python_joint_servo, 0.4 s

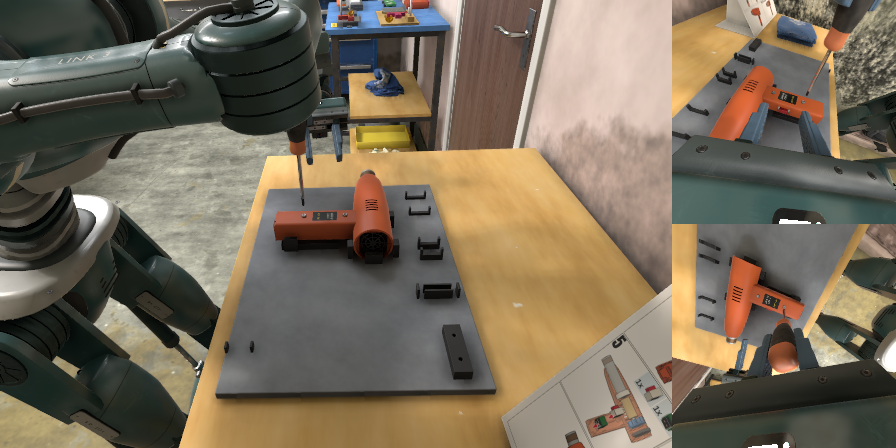R joints 95 3 -80 98 -83 99 -28, 351 70 243, 0 0 -100, -83 -55 0, 28. L joints 24 69 -40 113 -54 50 -75, 388 169 132, 10 -89 -45, -99 -11 -1, 44. Torso joints 394. Base. Camera 419 -579 497, -2 82 -57, 100 -1 -4
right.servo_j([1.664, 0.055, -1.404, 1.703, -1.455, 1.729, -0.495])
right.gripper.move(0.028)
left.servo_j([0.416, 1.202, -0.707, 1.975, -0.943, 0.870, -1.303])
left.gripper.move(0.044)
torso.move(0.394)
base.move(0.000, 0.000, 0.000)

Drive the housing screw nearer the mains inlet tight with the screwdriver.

right.servo_j([1.679, 0.058, -1.419, 1.700, -1.438, 1.712, -1.372])
right.gripper.move(0.018)
left.servo_j([0.415, 1.201, -0.708, 1.973, -0.943, 0.869, -1.306])
torso.move(0.395)
